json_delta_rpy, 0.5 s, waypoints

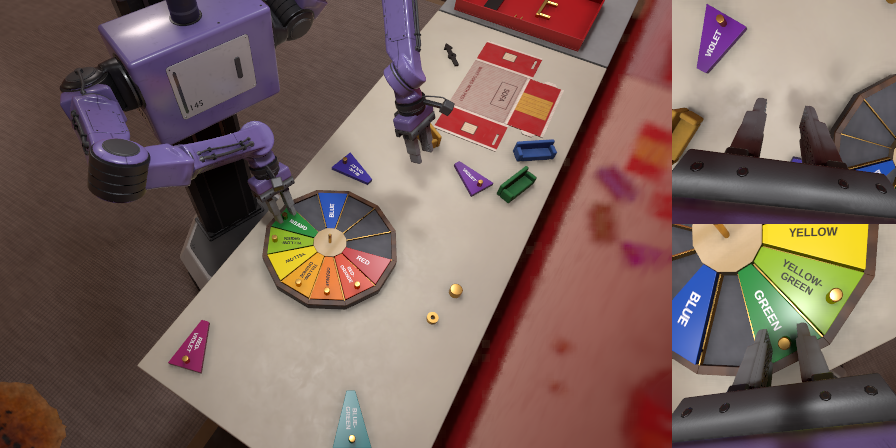R 373 1 52, 43 2 -90, 3 -100 -1, 29. L 486 341 154, 38 9 -92, 22 -98 0, 38. Base. Camera 979 -298 1029, -43 33 -84, 60 80 0

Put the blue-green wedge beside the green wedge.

{"right": {"position": {"x": 7.5, "y": -15.1, "z": 31.5}, "rotation": {"roll": 0.0, "pitch": 0.0, "yaw": -2.5}}}
